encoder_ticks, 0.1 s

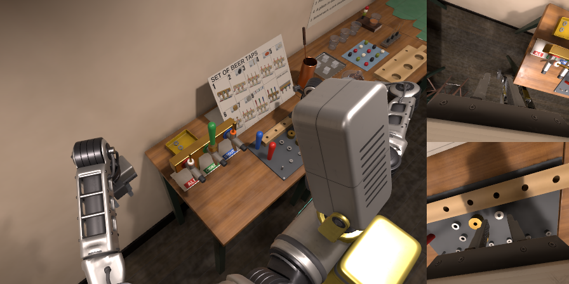R joints 81 81 -102 97 -94 70 -158, 377 -453 47, 0 1 -100, -10 -100 -1, 40. L joints 128 51 -110 84 -68 103 -149, 460 314 353, 0 0 -100, 0 -100 0, 34. Torso joints 475. Base. Camera 60 348 1052, 42 -38 -82, -70 -72 -3
2970,2972,891,3153,983,2843,254,40,3505,2632,799,3003,1274,3221,356,34,475,0,0,2048

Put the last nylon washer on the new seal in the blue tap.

2952,2966,884,3141,977,2816,250,40,3505,2632,799,3004,1274,3221,356,34,475,0,0,2048
